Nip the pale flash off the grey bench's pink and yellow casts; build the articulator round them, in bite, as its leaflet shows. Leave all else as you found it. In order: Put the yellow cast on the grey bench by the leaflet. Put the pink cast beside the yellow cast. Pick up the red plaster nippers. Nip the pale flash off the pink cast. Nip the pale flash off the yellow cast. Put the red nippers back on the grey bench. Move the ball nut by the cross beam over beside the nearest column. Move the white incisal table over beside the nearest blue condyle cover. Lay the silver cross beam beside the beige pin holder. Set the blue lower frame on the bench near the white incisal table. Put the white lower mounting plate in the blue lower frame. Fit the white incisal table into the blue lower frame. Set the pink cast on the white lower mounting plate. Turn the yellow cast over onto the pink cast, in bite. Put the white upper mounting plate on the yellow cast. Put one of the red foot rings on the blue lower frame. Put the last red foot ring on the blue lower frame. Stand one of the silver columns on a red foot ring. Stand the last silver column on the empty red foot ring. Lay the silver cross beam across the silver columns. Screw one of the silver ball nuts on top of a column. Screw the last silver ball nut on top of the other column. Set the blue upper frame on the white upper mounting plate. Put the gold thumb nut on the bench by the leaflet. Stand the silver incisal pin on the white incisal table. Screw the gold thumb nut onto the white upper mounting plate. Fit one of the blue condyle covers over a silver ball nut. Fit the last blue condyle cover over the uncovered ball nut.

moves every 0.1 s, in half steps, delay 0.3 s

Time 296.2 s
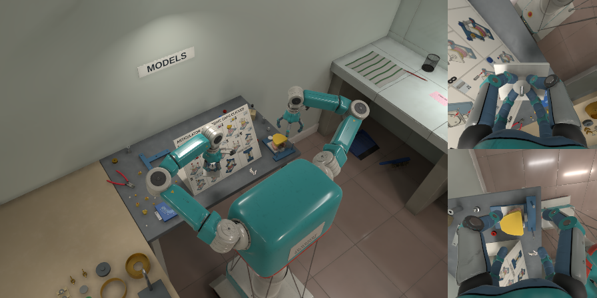C550 R593826559500600501469501405084t500452623i549500623m500549623r451500623e663786547 L501821495500600500562500422022t500518623i519500623m500482623r483500623e449777442

L526508512500530500500i482498491r514498493
L515508506500520500500i482498491r514498493
L506504501501510498500i482498491r514498493
L503500499501504498500i482498491r514497493
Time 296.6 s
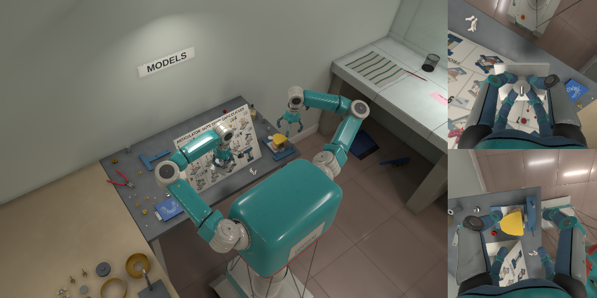C550 R593826559500600501469501405084t500452623i549500623m500549623r451500623e663786547 L511823500500600500529500404022t500518623i519500623m500482623r483500623e457779452

Li482497491r514497493
Li482497491r514497493
Li482497491r514497493
Li482497491r514497493e503490499
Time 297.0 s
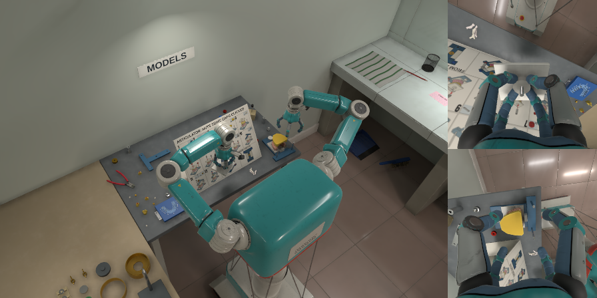C550 R592826559500600501469501405084t500452623i549500623m500549623r451500623e663786547 L512824500500600500522500402022t500518623i519500623m500482623r483500623e458781453

Li482497491r514497493e503464490
Li482497491r514497493e508446486
Li482497490r514497493e511440483
Li482497490r514497493e516440483
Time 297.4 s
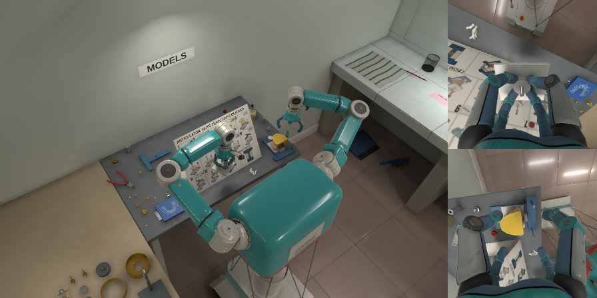C550 R592826559500600501469501405084t500452623i549500623m500549623r451500623e663786547 L512824500500600500522499402022t500518623i519500623m500482623r483500623e458780453

Li482497491r514497493e520438484
Li482497491r514497493e524442486
Li482497491r514497493e519460490
Li482497491r514497493
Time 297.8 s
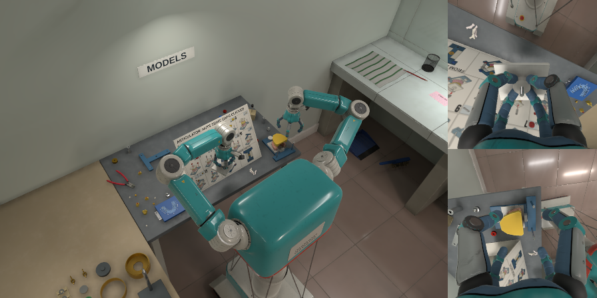C550 R593826559500600500469501405084t500452623i549500623m500549623r451500623e663786547 L512824500500600500522500402022t500518623i519500623m500482623r483500623e460767450

L500496500i482497491r514497493
Li482497491r514497493
Li482497491r514497493
Li482497491r514497493
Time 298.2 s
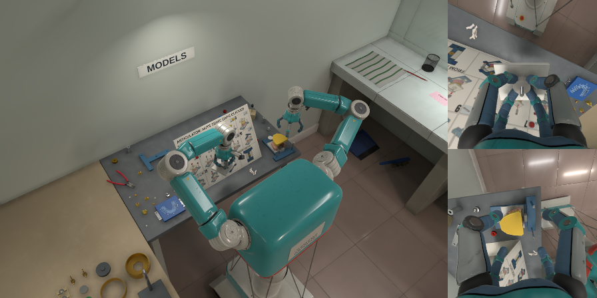C550 R593826559500600500469501405084t500451623i549500623m500549623r451500623e663786547 L512824500500600500522500402022t500518623i519500623m500482623r483500623e464759447

Li482497491r514497493 B501500495
Li482497491r514497493 B502500486
Li482497491r514497493 B504500473
Li482497491r514497493 B506499462
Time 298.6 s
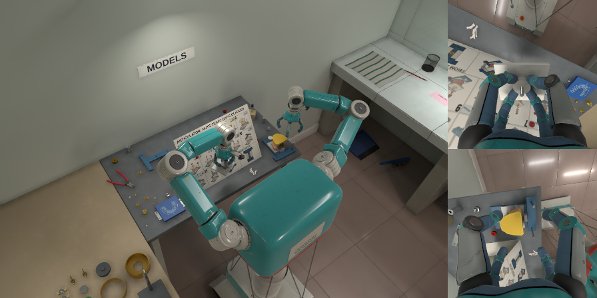C550 R593826559500600501469501405084t500452623i549500623m500549623r451500623e663786547 L512824500500600500522500402022t500518623i519500623m500482623r483500623e464759447

R503498499 Li482497491r514496493 B508498453
R502500501 L501498503i482497491r514496493 B509496444
Li482497491r514496493 B511495437
Li482496491r514496493 B512492436
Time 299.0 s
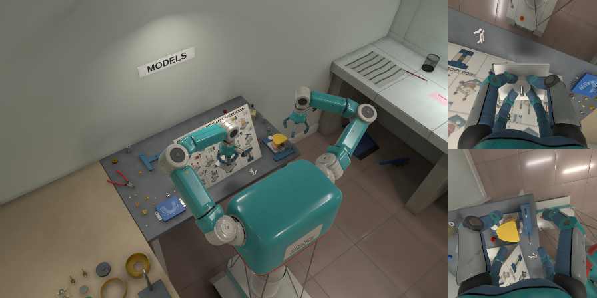C550 R602825557500600501461501408084t500452623i549500623m500549623r451500623e669786541 L517824506500600500513500401022t500518623i519500623m500482623r483500623e463759456

Li482496491r514496493 B512490439
R500498500 Li482496491r514496493 B513488438
Li482496491r514496493 B513485437
L502498501i482496491r514496493 B513483442
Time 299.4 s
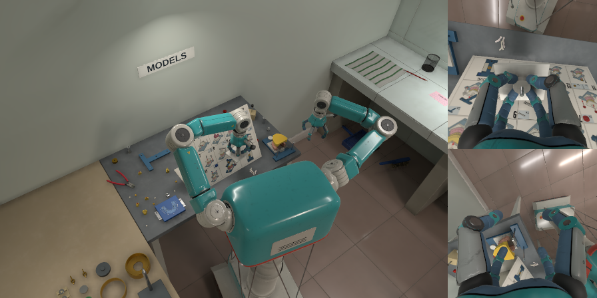C550 R625826551500600501442501419084t500451623i549500623m500549623r451500623e686786521 L531824520500600500492500400022t500518623i519500623m500482623r483500623e467759481

Li482496491r514496493 B513480450
Li482496491r514496493 B514478456
Li482496491r514496494 B514476463
R501498503 Li482496491r514496494 B512475471
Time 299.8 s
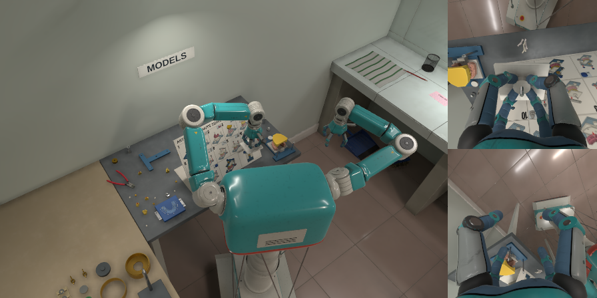C550 R647826539500600500424501435084t500452623i549500623m500549623r451500623e699786495 L548824531500600500468500405022t500518623i519500623m500482623r483500623e477759508

Li482496491r514496494 B510473481
Li482496491r514496493 B508472493
R498498499 Lt500489495i482496491r514496493 B505471504
L497496496i482496491r514496493
